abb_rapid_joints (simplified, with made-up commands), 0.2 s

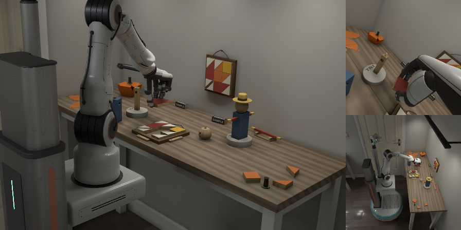R joints -29 6 120 -45 7 47, 597 306 905, 19 11 -98, 91 36 22, 45, tips 22 34 176, 34 99 178, 9 100 178, -14 60 80, -31 60 72. Torso joints 403. Base. Camera -748 -1155 1499, 67 67 -32, 71 -70 3
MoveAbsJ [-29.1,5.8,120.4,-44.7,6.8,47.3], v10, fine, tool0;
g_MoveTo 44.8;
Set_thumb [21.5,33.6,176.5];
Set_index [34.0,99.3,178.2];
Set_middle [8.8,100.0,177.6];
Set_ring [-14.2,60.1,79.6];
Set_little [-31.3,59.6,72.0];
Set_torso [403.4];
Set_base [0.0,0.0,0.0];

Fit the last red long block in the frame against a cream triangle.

MoveAbsJ [-29.5,0.5,126.3,-57.5,10.8,62.1], v300, fine, tool0;
g_MoveTo 29.9;
Set_thumb [22.7,44.2,174.6];
Set_index [32.7,93.9,177.0];
Set_middle [8.6,94.3,176.0];
Set_ring [-14.4,60.4,79.4];
Set_little [-30.7,59.5,71.8];
